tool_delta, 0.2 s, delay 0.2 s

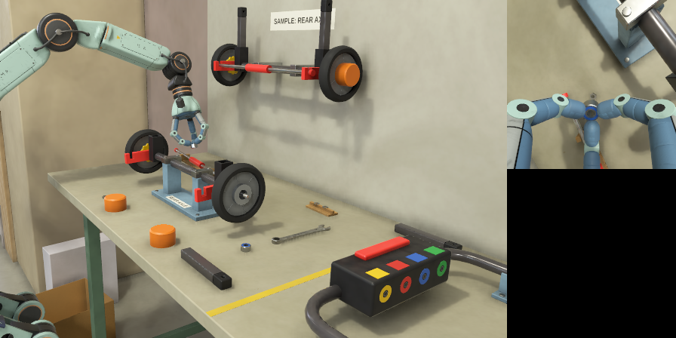R -176 296 1401, 24 92 -32, -82 37 45, 15, tips 0 -16 133, 13 7 133, -13 8 133. Base. Camera 422, 1 25 97, 100 -2 0

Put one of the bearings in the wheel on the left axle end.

R509549422539522476485t500509495i488494492m512493491
